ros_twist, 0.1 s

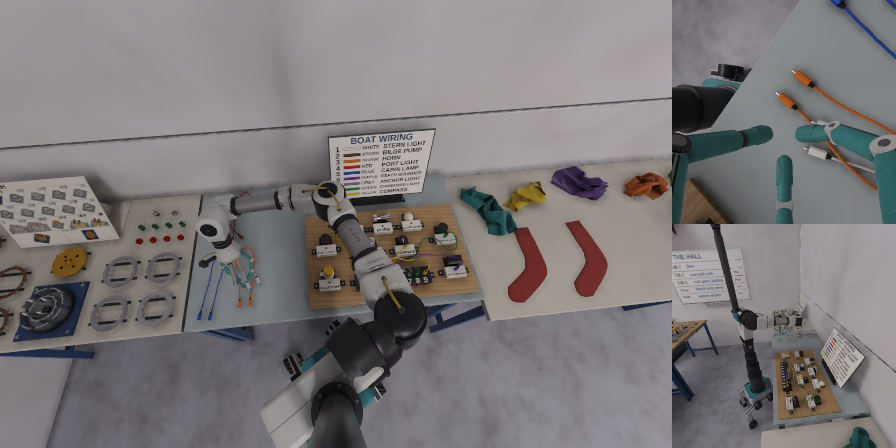R 459 72 117, -34 13 -93, 87 -34 -36, 23, tips 0 -18 200, 15 10 200, -15 9 199. Base. Camera 33 -42 1104, 38 -27 -89, -59 -81 0

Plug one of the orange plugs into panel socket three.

twist: {linear: {x: 0.002, y: 0.018, z: -0.135}, angular: {x: 0.16, y: 0.34, z: -0.22}}
gripper: {position: 0.024}
thumb: {thumb_x: 0.000, thumb_y: 0.000, thumb_z: 0.000}
index: {index_x: 0.000, index_y: 0.000, index_z: 0.000}
middle: {middle_x: 0.000, middle_y: 0.000, middle_z: 0.000}
cmd_vel: {linear: {x: 0.000, y: 0.000}, angular: {z: 0.00}}
